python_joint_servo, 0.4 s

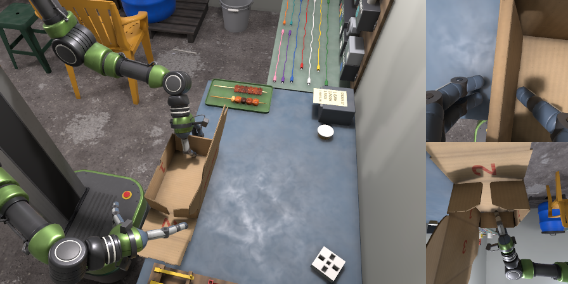R joints 25 2 84 67 -65 160, 526 -206 900, 9 83 -55, -100 7 -6, 126, tips 0 -99 130, 12 98 132, -12 98 132. L joints -6 8 77 39 -71 81, 560 108 802, 26 2 -96, -2 -100 -3, 39, tips 0 32 146, 12 -24 146, -12 -24 146. Torso joints 714. Base. Camera 797 -524 1684, -16 59 -79, 97 22 -4
right.servo_j([0.436, 0.036, 1.461, 1.171, -1.133, 2.794])
right.gripper.move(0.126)
right.move_thumb(0.000, -0.099, 0.130)
right.move_index(0.012, 0.098, 0.132)
right.move_middle(-0.012, 0.098, 0.132)
left.servo_j([-0.110, 0.133, 1.347, 0.686, -1.243, 1.406])
left.gripper.move(0.039)
left.move_thumb(0.000, 0.032, 0.146)
left.move_index(0.012, -0.024, 0.146)
left.move_middle(-0.012, -0.024, 0.146)
torso.move(0.714)
base.move(0.000, 0.000, 0.000)

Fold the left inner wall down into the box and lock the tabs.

right.servo_j([0.419, 0.009, 1.524, 1.181, -1.164, 2.698])
right.move_thumb(0.000, -0.087, 0.138)
right.move_index(0.012, 0.085, 0.140)
right.move_middle(-0.012, 0.086, 0.140)
left.servo_j([-0.067, 0.150, 1.304, 0.781, -1.273, 1.329])
left.gripper.move(0.033)
left.move_thumb(0.000, 0.030, 0.145)
left.move_index(0.012, -0.020, 0.146)
left.move_middle(-0.012, -0.020, 0.146)
